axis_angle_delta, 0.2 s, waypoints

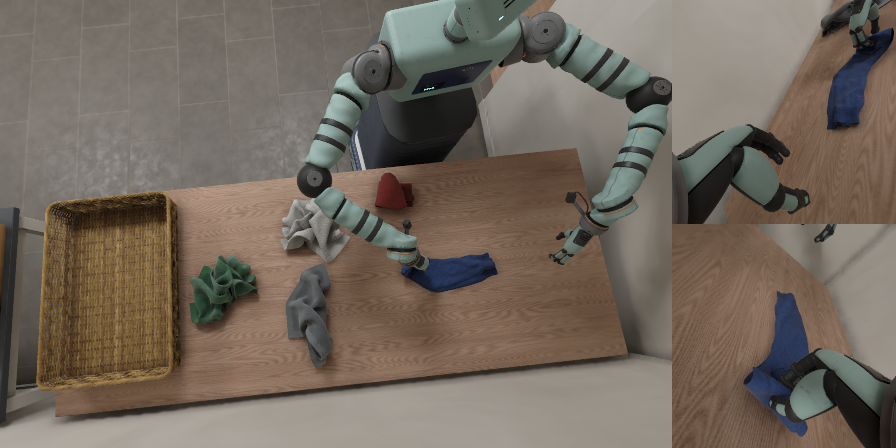R 560 -178 39, -12 -14 -98, 62 76 -18, 5, tips 13 32 103, 17 49 104, 3 50 104. L 618 214 141, -1 0 -100, -82 57 0, 45, tips 12 -10 105, 18 -68 105, 3 -68 105. Base. Camera 620 -420 1186, -19 3 -98, 22 98 -1

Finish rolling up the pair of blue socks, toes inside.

right position: -0.6 -0.3 0.1; rotation: -0.77 0.64 0.07 7.4; gripper: 0.0; thumb: 0.0 0.6 -0.2; index: 0.0 -0.5 -0.2; middle: 0.0 -0.1 -0.1
left position: 0.0 0.0 0.0; thumb: 0.0 0.0 0.0; index: 0.0 0.0 0.0; middle: 0.0 0.0 0.0
